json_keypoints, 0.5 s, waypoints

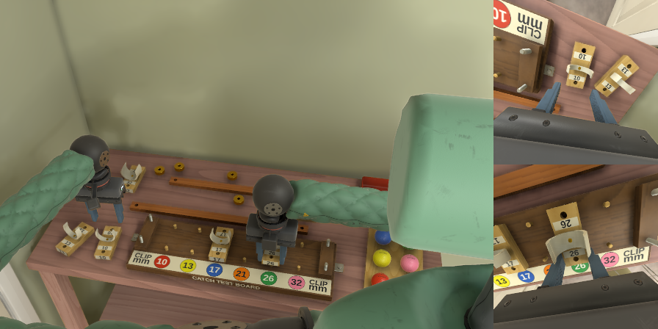R 590 129 51, -1 0 -100, -26 -97 0, 41. L 733 531 70, 0 0 -100, 15 99 0, 56. Base. Camera -148 223 1022, 74 -4 -67, -6 -100 -1
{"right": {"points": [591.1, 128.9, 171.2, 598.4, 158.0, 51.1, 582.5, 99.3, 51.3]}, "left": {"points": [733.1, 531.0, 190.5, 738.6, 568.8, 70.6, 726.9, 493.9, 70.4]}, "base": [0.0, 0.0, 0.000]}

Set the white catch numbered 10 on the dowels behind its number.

{"right": {"points": [589.5, 127.1, 165.4, 595.7, 152.9, 45.5, 582.2, 102.3, 45.4]}, "left": {"points": [733.9, 530.8, 174.4, 739.4, 568.5, 54.4, 727.8, 493.6, 54.3]}, "base": [0.1, -0.5, 0.000]}
